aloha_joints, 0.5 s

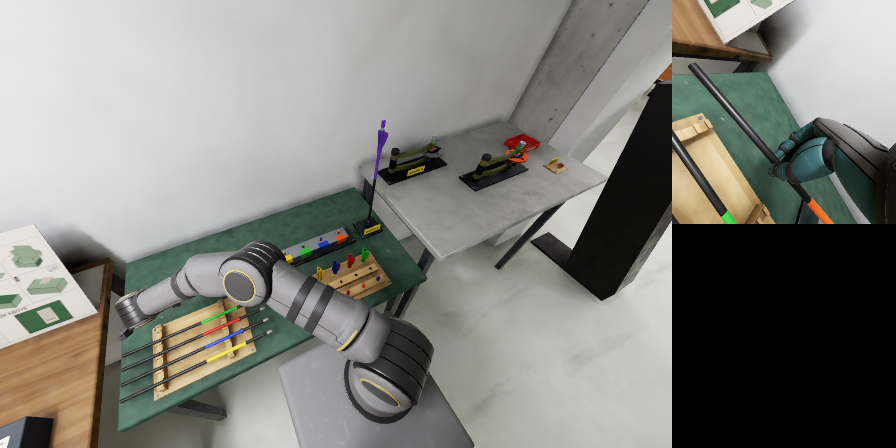R joints -34 67 33 65 97 -53 -95, 485 410 121, 3 -14 -99, 99 16 1, 5, tips 13 31 105, 17 49 105, 3 48 104. Torso joints 589. Base. Camera 10 127 826, 59 -28 -76, -43 -90 0
[-0.588, 1.174, 0.569, 1.134, 1.693, -0.929, -1.656, 0.06, 0.013, 0.031, 0.105, 0.017, 0.049, 0.105, 0.003, 0.048, 0.104, 0.589, 0.000, 0.000, 0.000]

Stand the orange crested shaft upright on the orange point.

[-0.339, 0.778, 0.559, 1.603, 1.637, -0.835, -1.962, 0.00, 0.014, 0.044, 0.101, 0.017, 0.042, 0.103, 0.004, 0.043, 0.102, 0.588, 0.000, 0.000, 0.000]
